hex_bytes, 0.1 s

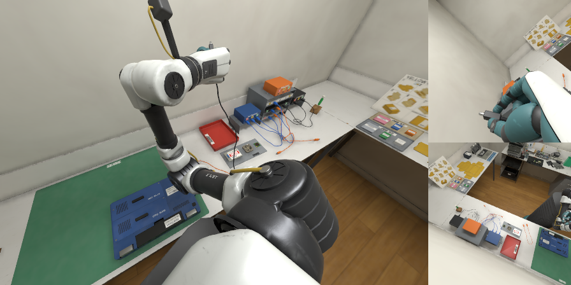R -7 128 453, -8 12 99, 100 -1 8, 1, tips 16 36 124, 17 58 125, 7 46 63, -10 43 56, -22 42 50. Base. Head -50 48. Camera 748, 0 75 67, 100 0 0

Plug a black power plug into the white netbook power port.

80680D7F0800800800FFF800800800800800800800800800800800800800800800800800800800800
